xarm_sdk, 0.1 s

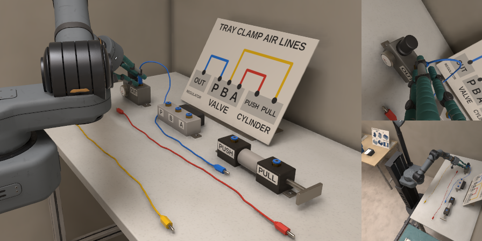R 577 460 940, 76 25 -61, 59 14 79, 27. Camera -8 -689 1334, 51 77 -39, 84 -55 0
arm.set_servo_cartesian([577.2, 460.1, 940.5, 127.3, -2.6, 106.5])
arm.set_gripper_position(181)

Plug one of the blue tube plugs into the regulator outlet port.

arm.set_servo_cartesian([575.0, 460.4, 943.5, 128.1, -1.9, 106.9])
arm.set_gripper_position(184)
